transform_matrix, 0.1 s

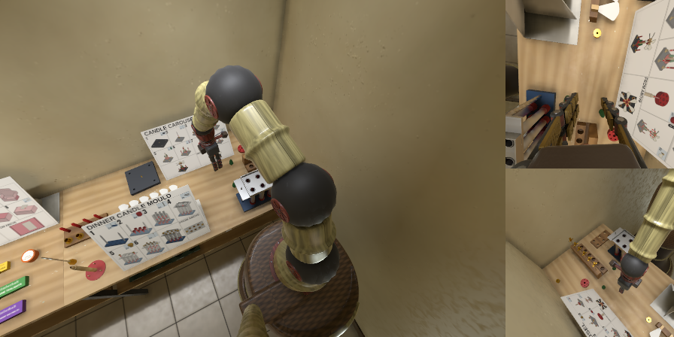R 606 105 982, -1 -1 -100, 98 18 -1, 48. Base. Camera 41 164 1853, 45 -22 -87, -43 -90 0
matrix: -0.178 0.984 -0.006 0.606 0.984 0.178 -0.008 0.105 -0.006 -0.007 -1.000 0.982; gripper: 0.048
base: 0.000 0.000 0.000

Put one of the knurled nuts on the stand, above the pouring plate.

matrix: -0.220 0.975 0.008 0.611 0.975 0.220 0.003 0.162 0.001 0.009 -1.000 0.951; gripper: 0.042
